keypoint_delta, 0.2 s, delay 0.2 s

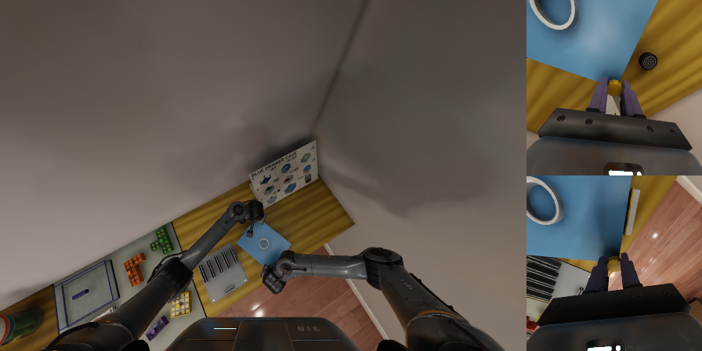R 41 929 -116, 0 100 0, 94 0 -35, 25. L -34 929 125, -1 100 -1, -90 0 44, 25. Base. Head 0 69. Camera 1846, 0 93 36, 100 0 0

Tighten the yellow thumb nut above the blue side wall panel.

R500500499533500505461500497 L500499500538500500465500501 B500500500
